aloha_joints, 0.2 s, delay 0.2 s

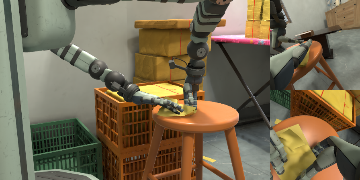R joints 93 68 59 97 50 1 -79, 410 -371 460, -42 -9 -90, 85 30 -42, 53, tips 14 -24 97, 17 41 104, 4 42 103, -11 45 102. L joints 63 -12 62 68 3 -5 -73, 288 -290 443, -44 -41 -80, -39 89 -24, 24, tips 47 -87 62, 22 -120 81, 4 -126 88, -15 -115 89. Torso joints 410. Camera -587 -531 748, 92 33 -22, 33 -94 -2
[1.107, -0.213, 1.091, 1.191, 0.056, -0.079, -1.269, 0.29, 0.047, -0.087, 0.062, 0.022, -0.120, 0.081, 0.004, -0.126, 0.088, -0.015, -0.115, 0.089, 1.627, 1.181, 1.038, 1.692, 0.878, 0.026, -1.388, 0.66, 0.014, -0.024, 0.097, 0.017, 0.041, 0.104, 0.004, 0.042, 0.103, -0.011, 0.045, 0.102, 0.410]

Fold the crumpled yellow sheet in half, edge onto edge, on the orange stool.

[1.256, -0.114, 1.078, 1.448, 0.084, 0.091, -1.347, 0.30, 0.047, -0.087, 0.062, 0.022, -0.120, 0.081, 0.004, -0.129, 0.086, -0.014, -0.110, 0.092, 1.632, 1.183, 1.037, 1.693, 0.883, 0.027, -1.387, 0.70, 0.014, -0.025, 0.097, 0.017, 0.046, 0.105, 0.004, 0.046, 0.105, -0.011, 0.047, 0.102, 0.409]
